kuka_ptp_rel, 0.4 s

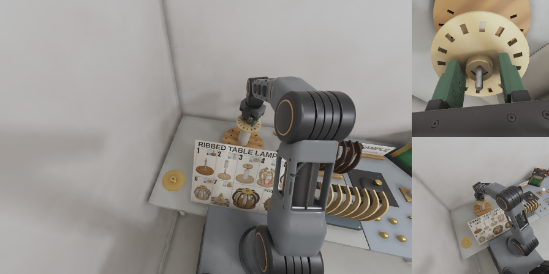R joints -9 30 91 -5 55 48, 565 63 201, 8 -6 -100, -61 -79 0, 44. Torso joints 476. Base. Camera 14 179 737, 61 10 -79, 17 -99 0

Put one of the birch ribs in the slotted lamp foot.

PTP_REL {A1 1.15, A2 1.75, A3 -3.43, A4 3.77, A5 4.98, A6 20.71}
